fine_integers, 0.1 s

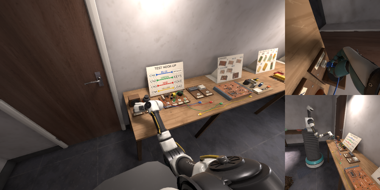R 573 -165 58, 72 -1 -69, 3 100 1, 5, tips 15 34 124, 15 62 125, 7 45 63, -10 43 56, -22 42 51. Base. Head -20 42. Camera 77 -32 694, 69 -25 -68, -34 -94 0
57260,-16464,5832,388,23376,16,495,1539,3357,12413,1538,6165,12507,659,4538,6256,-968,4252,5610,-2201,4181,5086,0,0,0,-3476,7340

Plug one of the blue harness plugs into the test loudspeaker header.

57196,-16510,5392,693,23399,166,0,1639,4557,12013,1738,4965,12107,656,4547,6259,-977,4258,5658,-2174,4183,5074,0,23,1,-3471,7333
